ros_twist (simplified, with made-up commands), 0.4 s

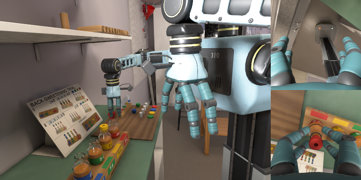R 421 -265 184, 0 1 -100, 20 98 1, 23, tips 19 -20 131, 19 20 131, -19 22 132, -19 -22 131. L 331 201 330, 0 0 -100, 0 -100 0, 112, tips 19 66 131, 19 -66 131, -19 -66 131, -19 66 131. Base. Camera 517 514 485, -24 -94 -25, -96 26 -6

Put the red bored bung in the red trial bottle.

right_twist: {linear: {x: 0.000, y: -0.001, z: -0.021}, angular: {x: 0.00, y: 0.00, z: 0.00}}
right_gripper: {position: 0.024}
right_thumb: {thumb_x: 0.000, thumb_y: 0.000, thumb_z: 0.000}
right_index: {index_x: 0.000, index_y: 0.000, index_z: 0.000}
right_middle: {middle_x: 0.000, middle_y: -0.003, middle_z: 0.000}
right_ring: {ring_x: 0.000, ring_y: 0.003, ring_z: 0.000}
left_twist: {linear: {x: 0.000, y: 0.000, z: 0.000}, angular: {x: 0.00, y: 0.00, z: 0.00}}
left_gripper: {position: 0.112}
left_thumb: {thumb_x: 0.000, thumb_y: 0.000, thumb_z: 0.000}
left_index: {index_x: 0.000, index_y: 0.000, index_z: 0.000}
left_middle: {middle_x: 0.000, middle_y: 0.000, middle_z: 0.000}
left_ring: {ring_x: 0.000, ring_y: 0.000, ring_z: 0.000}
cmd_vel: {linear: {x: 0.000, y: 0.000}, angular: {z: 0.000}}
